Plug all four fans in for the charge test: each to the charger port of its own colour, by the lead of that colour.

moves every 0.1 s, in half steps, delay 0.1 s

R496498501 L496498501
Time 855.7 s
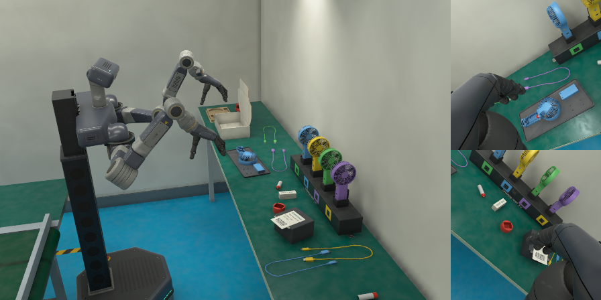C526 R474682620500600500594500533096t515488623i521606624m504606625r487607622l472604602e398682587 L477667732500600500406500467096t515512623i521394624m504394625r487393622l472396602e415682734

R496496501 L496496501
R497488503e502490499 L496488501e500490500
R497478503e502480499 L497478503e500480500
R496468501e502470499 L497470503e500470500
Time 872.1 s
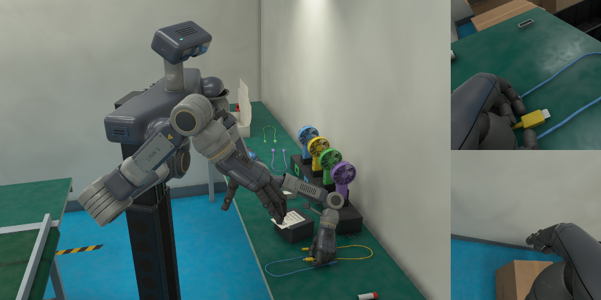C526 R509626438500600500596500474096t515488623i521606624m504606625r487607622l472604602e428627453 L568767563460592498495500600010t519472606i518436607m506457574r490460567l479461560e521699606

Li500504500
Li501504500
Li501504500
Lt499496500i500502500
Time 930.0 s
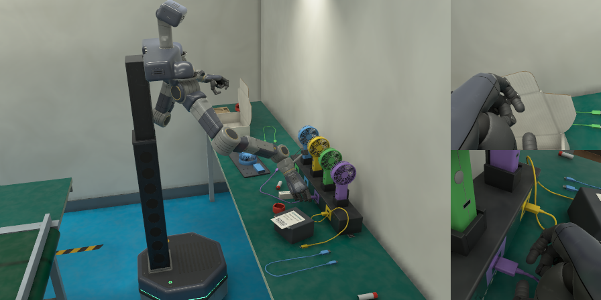C526 R580758654541591508519500402012t517527606i518566607m506543574r490540566l479539560e492679642 L487690839547588493423537449017t517475606i517430608m506456574r490460566l478461559e400708793

hold
hold
Rt500504500i500496500
R498498501501500498500t500505500i500495500
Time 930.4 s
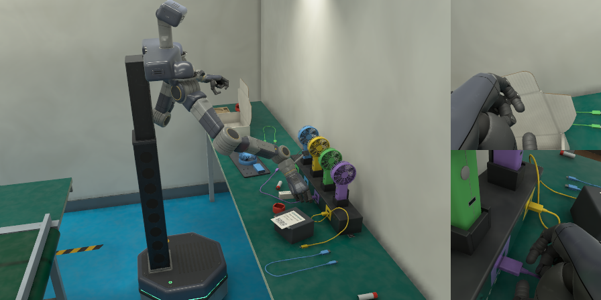C526 R581758654541591508519500402012t517527606i518566607m506543574r490540566l479539560e493679643 L487690839547588493423537449017t517475606i517430608m506456574r490460566l478461559e400708793

hold
Ri501495500
Ri501495500
Rt500502500i501495500
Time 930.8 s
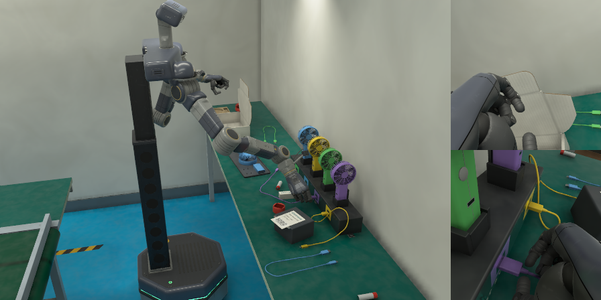C526 R581758654542590509519501402005t517532606i518561608m507543574r490540566l479539560e492679643 L487690839547588493423537449017t517475606i517430608m506456574r490460566l478461559e400708793

Rt500503500i500495500
Rt500503500i500495500
Rt500503500i500495500
Rt500503500i500501500
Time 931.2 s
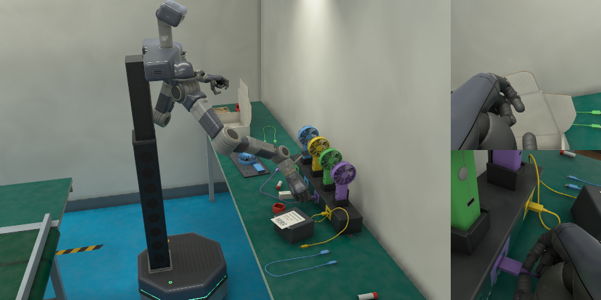C526 R581758654542590509519501402000t517535607i519555608m507543574r490540566l479539560e492679643 L487690839547588493423537449017t517475606i517430608m506456574r490460566l478461559e400708793

Rt500503500
Rt500502498i501495498r500500499l500500499
R502498501t501509494i502487493m500500497r500500497l501500497
R505498503t502515489i504482488
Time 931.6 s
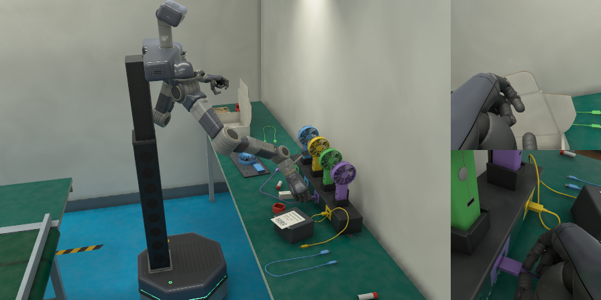C526 R581758654542590509519501402000t517537606i519554608m507543574r490540566l478539560e492679643 L487690839547588493423537449017t517475606i517430608m506456574r490460566l478461559e400708793

R508498506500500500500t503518489i504482487m500500497r500500497l501501497
R511496509i503482487m500500497r500500497l501500497
R511496509m500500497
R515496510m500500497r500500497l500500498
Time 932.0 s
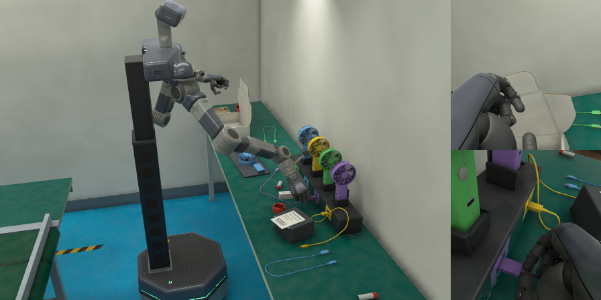C526 R581758654541591508518501402000t517538605i519553607m507543571r490540562l479539556e493679644 L487690839547588493423537449017t517475606i517430608m506456574r490460566l478461559e400708793

R517496510m500500497r500500497l500500498
R520496511
Rm500500497r500501497l500501498
R520494513
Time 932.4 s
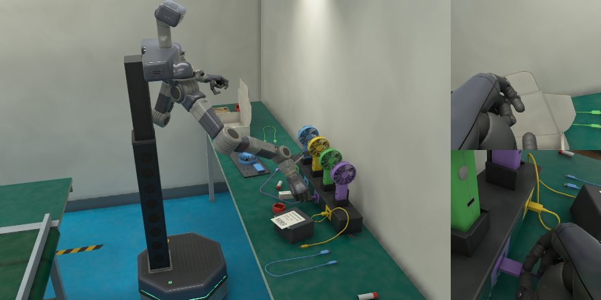C526 R581759654541591508517500402000t517538605i519553607m507544567r490540559l479539554e494680645 L486690839547588493423537449017t517475606i517430608m506456574r490460566l478461559e401708793

Ri504482488m500500497
Rm500501498r500501499l500501499
R518494512
R508496506499498498500t502510494i502490493m500500502r500500501l500500501e506492498
R500498500500500500500t501497499i500505498m500499507r500500504l501498503
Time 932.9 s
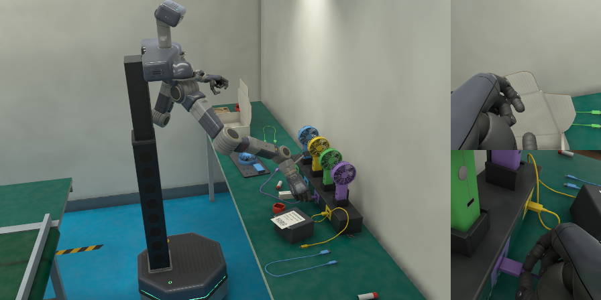C526 R581759654542591508517500402000t517539606i519553607m507544563r490541557l478541551e494680645 L486689839547588493423537449017t517475606i517430608m506456574r490460566l478461559e400708793

R498498501t500488501i498515500m500500506r500499508l500499504
R498496501t500486502i498517501m499500506r500499507l500499504
R491490498t500486503i497516502m499500505
R482484495t500494501i499506501r500500502
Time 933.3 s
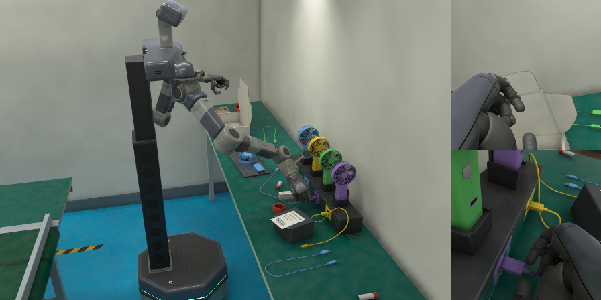C526 R582759654542591508518501402013t517527606i518568607m506544571r490540564l478539556e494679644 L487690840546588493423537448017t517475606i517430608m506456574r490460566l478461559e401708793

R473476493t500499500i499500500l501500502
R469470492i500498500
R469472494i500498500
R472476496l500500502
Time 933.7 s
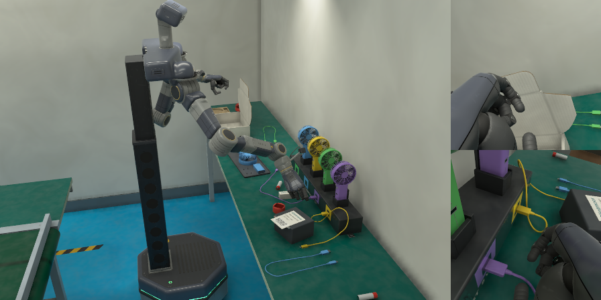C526 R576753652542591508517500402018t517524607i517570608m506543574r490540566l479539558e489678639 L487690839547588493423537449017t517475606i517430608m506456574r490460566l478461559e400708793

R482486497
Rl500500501
hold
hold
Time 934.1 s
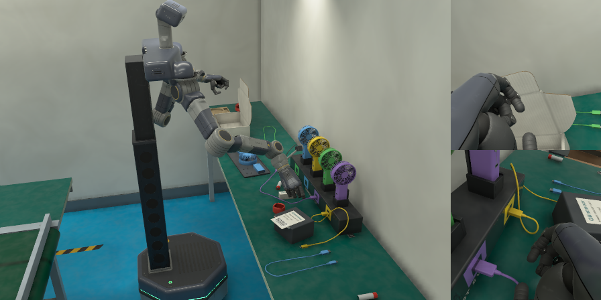C526 R573751652541591508517500402017t517524607i517569608m506543574r490540566l479539560e485677636 L487690839547588493423537449017t517475606i517430608m506456574r490460566l478461559e400708793

R491480519500496500500t500503500i500497500e502488493
R483462542500490500500t500505498i501495498l500500499e501484489
R475462572500482500500t500503500i500497500l501500500e500488492
R467470595500474500500t500505498i501494498m500500499r500500499l500500499e504496499
